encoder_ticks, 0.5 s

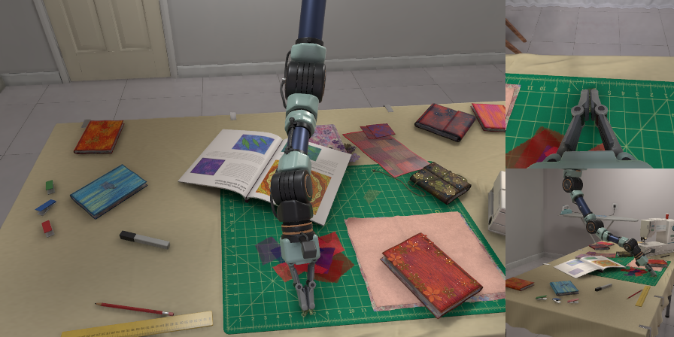R joints 14 32 48 20 -41 150, 658 -113 21, 68 6 -73, 9 -100 0, 2. Torso joints 263. Camera 1079 -250 750, -76 5 -65, 8 100 -1
2211,2418,2599,2281,1579,3750,2,263

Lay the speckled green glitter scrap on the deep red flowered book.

2209,2398,2677,2264,1517,3769,0,262
